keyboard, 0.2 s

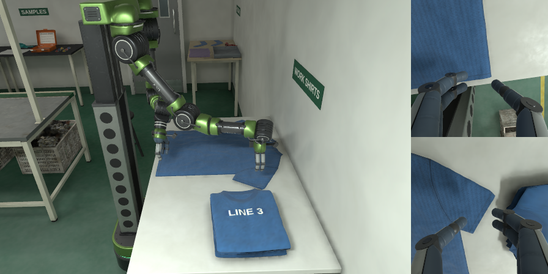R 228 813 1173, 0 100 0, 2 0 -100, 44, tips 0 -31 145, 12 30 147, -12 30 147. L -241 813 1282, 0 100 0, -23 0 -97, 42, tips 0 30 145, 12 -29 147, -12 -29 147. Base. Camera 927, -1 49 87, 100 3 0

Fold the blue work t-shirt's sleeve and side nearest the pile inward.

R> f19 L> f19
